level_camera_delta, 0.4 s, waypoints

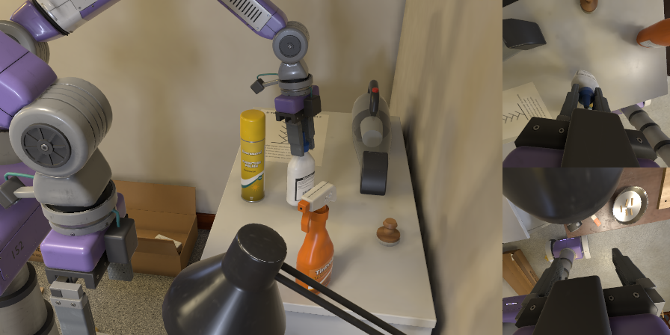R -166 439 406, 0 100 0, -16 0 -99, 94. L 107 556 952, 14 98 -11, -63 0 -78, 29. Camera 1572, 0 54 84, 100 0 0

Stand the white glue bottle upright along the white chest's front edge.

R500500500 L410500450500500501494
